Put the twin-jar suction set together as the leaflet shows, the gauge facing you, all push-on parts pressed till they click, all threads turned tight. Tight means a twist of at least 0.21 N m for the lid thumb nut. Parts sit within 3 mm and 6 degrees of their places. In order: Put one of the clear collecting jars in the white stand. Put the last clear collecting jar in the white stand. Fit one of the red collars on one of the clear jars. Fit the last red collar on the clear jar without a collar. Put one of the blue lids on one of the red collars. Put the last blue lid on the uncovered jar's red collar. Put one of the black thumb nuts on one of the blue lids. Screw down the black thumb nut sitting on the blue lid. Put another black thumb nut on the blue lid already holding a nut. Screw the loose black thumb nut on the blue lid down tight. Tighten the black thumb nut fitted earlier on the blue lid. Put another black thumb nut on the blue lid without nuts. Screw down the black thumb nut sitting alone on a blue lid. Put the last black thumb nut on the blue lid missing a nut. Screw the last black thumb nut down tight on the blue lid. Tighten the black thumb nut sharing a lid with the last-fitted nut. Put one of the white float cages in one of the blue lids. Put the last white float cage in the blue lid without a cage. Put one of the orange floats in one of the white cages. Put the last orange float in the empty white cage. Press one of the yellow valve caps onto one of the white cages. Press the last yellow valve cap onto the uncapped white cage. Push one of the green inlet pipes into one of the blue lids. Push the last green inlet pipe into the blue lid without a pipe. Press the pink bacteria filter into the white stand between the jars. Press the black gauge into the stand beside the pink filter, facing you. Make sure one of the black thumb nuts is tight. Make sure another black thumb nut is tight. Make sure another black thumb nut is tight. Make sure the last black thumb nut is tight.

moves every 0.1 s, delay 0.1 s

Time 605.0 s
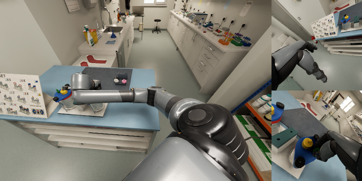C546 R434618359499600503497497600005t517534623i524558624m506554624r486543556e524592331 L355559218501600499562499421096t517513622i529394623m506393625r482393621e407570145 E462545

R501521501t503526489i499487495m500488493
R501522501
hold
hold
hold
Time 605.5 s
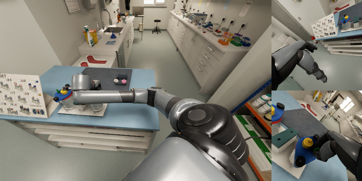C545 R434618360498600503497496600005t517536622i525559624m506555624r486543556e524593332 L355559218500600500562500421096t517513622i529394623m506393625r482393621e406570146 E462545

R500514502
R500507501
R500501501
R500496500
R501496499
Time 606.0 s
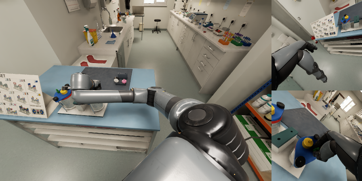C546 R435618358499600502497498600005t516536622i525559624m506554624r486543556e524592330 L355559218501600499562499421096t517513622i529394623m506393625r482393621e407570145 E462545

hold
Rt503522491i499486495m500489494
Rt502516494i499489496m500491496
hold
Rt502517494
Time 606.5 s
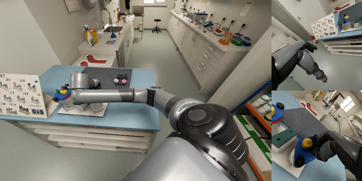C546 R435617358500600502497498600005t517536622i525560625m506554624r486543556e524592330 L355558218501600499562499421096t517513622i529394623m506393625r482393621e407570144 E462545

hold
R500501500t503520493i499488496m500490495
R500504500t503521492
R500508499
R500509499
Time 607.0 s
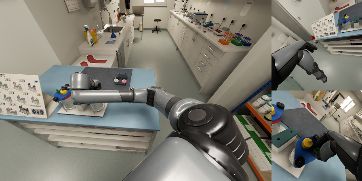C546 R435617358500600502497498600005t517535623i525560625m506554624r486543556e524592330 L355558218501600499562499421096t517513622i529394623m506393625r482393621e407570144 E462545

R500512500t503524490i499486495m500488494
R500515500t503526489i499484494m500487493
R500519500498500499500t504529487i499482493m500485492
R500523501
R500525501
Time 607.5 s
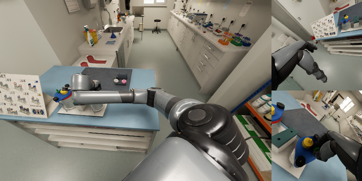C545 R434618359498600503498497600004t517536622i525560625m506554624r486543556e523593331 L355558218500600500562500421096t517513622i529394623m506393625r482393621e406570146 E462545

hold
hold
R500517501e502500500
R500508501
R500501500
